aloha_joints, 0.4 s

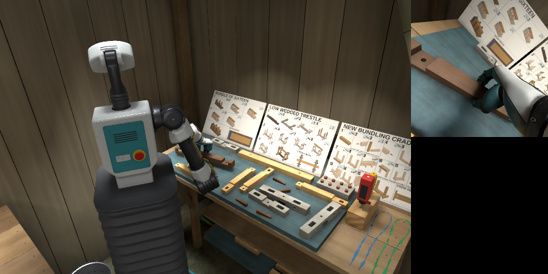R joints -13 20 125 -11 -88 54, 341 -366 71, 0 0 -100, 68 -73 0, 34, tips 15 23 124, 23 71 125, 6 71 125, -10 42 56, -22 42 51. Torso joints 422. Base. Camera -1101 -81 960, 86 -18 -47, -24 -97 -7
[-0.232, 0.342, 2.177, -0.191, -1.539, 0.937, 0.35, 0.015, 0.023, 0.124, 0.023, 0.071, 0.125, 0.006, 0.071, 0.125, -0.010, 0.042, 0.056, -0.022, 0.042, 0.051, 0.422, 0.000, 0.000, 0.000]

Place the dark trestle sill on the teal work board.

[-0.250, 0.319, 2.136, -0.219, -1.474, 0.943, 0.20, 0.019, 0.059, 0.111, 0.021, 0.051, 0.119, 0.006, 0.053, 0.118, -0.011, 0.043, 0.056, -0.022, 0.042, 0.051, 0.422, 0.000, 0.000, 0.000]
